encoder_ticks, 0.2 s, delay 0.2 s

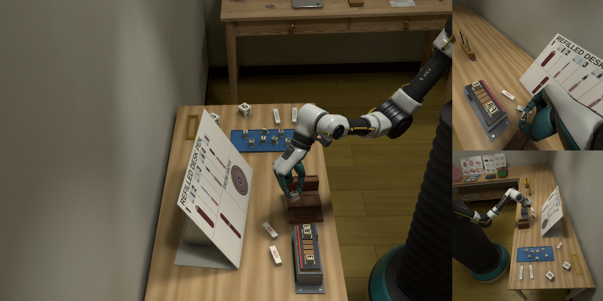R joints 29 12 88 16 -81 22, 588 -280 156, 1 29 -96, 96 -26 -7, 7, tips 15 30 124, 16 59 126, 6 45 63, -10 43 56, -22 42 50. Torso joints 416. Base. Camera 1350 467 1237, -44 -62 -65, -79 62 -5
2382,2186,3051,2235,1128,2293,7,15,30,124,16,59,126,6,45,63,-10,43,56,-22,42,50,416,0,0,2048

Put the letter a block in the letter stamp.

2436,1982,2912,1880,1195,2463,0,17,42,121,18,48,122,6,45,62,-10,43,56,-22,42,51,416,0,0,2048
